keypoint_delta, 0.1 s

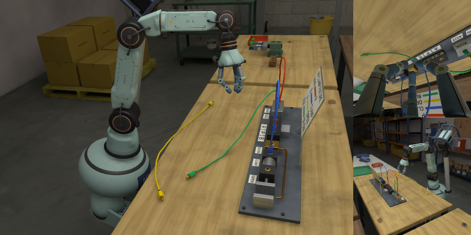R 180 511 1193, 9 97 -24, 99 -7 9, 20, tips 0 -18 147, 16 9 147, -15 9 147. Base. Camera 706, -3 46 89, 100 8 0

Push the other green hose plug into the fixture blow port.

R489512459458489487465506497i500500500m500500500 B500500500
